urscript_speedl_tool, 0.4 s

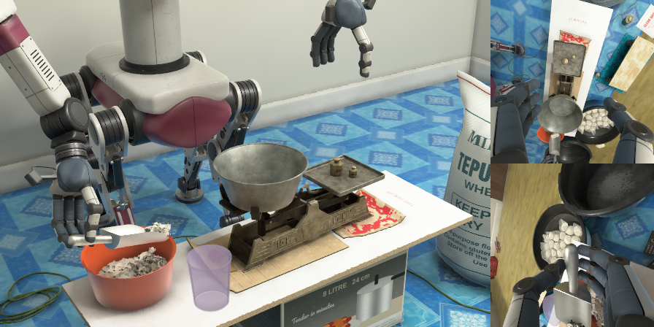R -316 677 1094, 20 75 -63, -71 55 43, 16, tips 0 -18 144, 23 16 146, 0 16 146, -23 13 146. L 200 464 1434, 0 100 0, 64 0 -77, 100, tips 0 59 145, 23 -58 147, 0 -58 147, -23 -58 147. Camera 1145, -1 44 90, 100 3 0

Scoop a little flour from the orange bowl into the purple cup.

speedl(in_tool([-0.013, -0.167, 0.011, 0.09, 0.17, -0.33]), a=5) # right
rq_move(253) # right
set_thumb([0.000, 0.000, 0.000]) # right
set_index([0.000, 0.000, 0.000]) # right
set_middle([0.000, 0.000, 0.000]) # right
set_ring([0.000, 0.000, 0.000]) # right
speedl(in_tool([0.000, 0.000, 0.000, 0.00, 0.00, 0.00]), a=5) # left
rq_move(52) # left
set_thumb([0.000, 0.000, 0.000]) # left
set_index([0.000, 0.000, 0.000]) # left
set_middle([0.000, 0.000, 0.000]) # left
set_ring([0.000, 0.000, 0.000]) # left
